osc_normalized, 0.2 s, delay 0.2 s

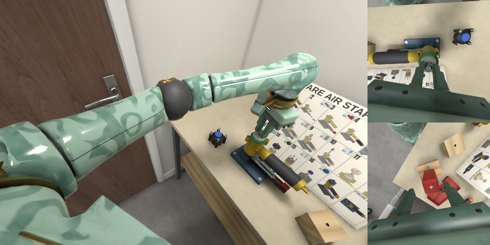R 307 -378 256, -1 0 -100, 93 37 0, 66. L 541 -26 178, 1 0 -100, 71 71 0, 20. Base. Camera 130 39 570, 60 33 -73, 49 -87 0

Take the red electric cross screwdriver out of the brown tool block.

[0.004, -0.004, -0.015, 0.000, 0.001, 0.007, -0.21, 0.000, 0.005, 0.018, 0.000, 0.000, 0.000, 0.27, 0.000, 0.000, 0.000]
